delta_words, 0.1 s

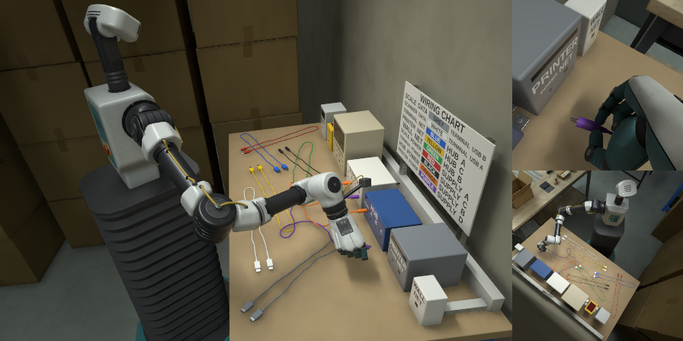R 217 755 718, 29 93 21, 16 17 -97, 2, tips 17 34 107, 18 56 108, 7 45 63, -10 43 56, -22 42 51. Base. Camera 1658, -6 53 84, 99 10 0

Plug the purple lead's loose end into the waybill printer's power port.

R right 4 down 5 near 25 cw 5 close 2t501506497i501493497m500499500r500500500l501499500 B500500500
